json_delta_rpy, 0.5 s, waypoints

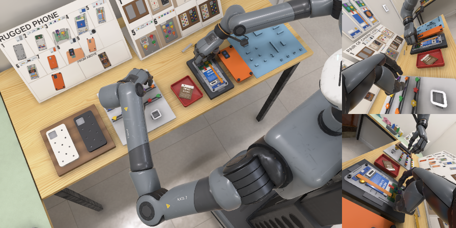R 540 -59 36, 2 12 -99, 19 97 12, 10, tips 18 28 107, 26 65 109, 6 44 75, -13 40 67. L 560 211 104, 4 -18 -98, -49 86 -17, 21, tips 17 -28 123, 25 -66 125, 6 -65 125, -14 -66 121. Base. Camera 62 438 1147, 32 -21 -93, -61 -79 -3

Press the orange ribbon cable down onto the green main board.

{"right": {"position": {"x": 1.2, "y": 0.2, "z": -7.1}, "rotation": {"roll": 0.0, "pitch": 0.0, "yaw": 0.4}, "thumb": {"thumb_x": 0.0, "thumb_y": -0.2, "thumb_z": 0.0}, "index": {"index_x": 0.6, "index_y": 0.1, "index_z": 0.1}, "middle": {"middle_x": 0.0, "middle_y": 0.0, "middle_z": -0.6}, "ring": {"ring_x": 0.0, "ring_y": -0.1, "ring_z": -0.6}}, "left": {"position": {"x": 0.1, "y": -0.1, "z": 0.0}, "grip": 0.22, "thumb": {"thumb_x": -0.2, "thumb_y": -0.4, "thumb_z": 0.1}, "index": {"index_x": -0.3, "index_y": -0.2, "index_z": 0.0}, "middle": {"middle_x": 0.0, "middle_y": 0.1, "middle_z": -0.2}, "ring": {"ring_x": -0.3, "ring_y": 0.0, "ring_z": 0.0}}}
